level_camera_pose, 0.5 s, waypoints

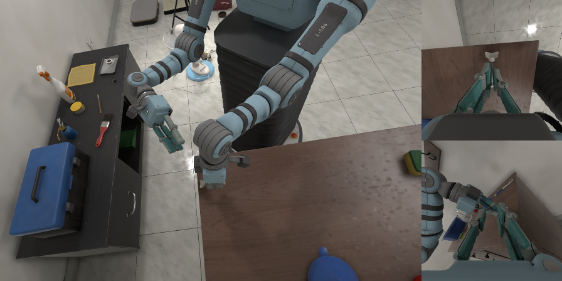R -165 526 281, 54 16 -82, -58 78 -23, 24. L -66 605 189, -10 99 -7, -4 6 100, 4. Camera 661, -11 88 47, 99 13 0
R459631320554516418442578477024 L483651297490599493496506600004

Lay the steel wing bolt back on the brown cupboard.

R459631320555516418442578477024 L486659299500600500492500600000
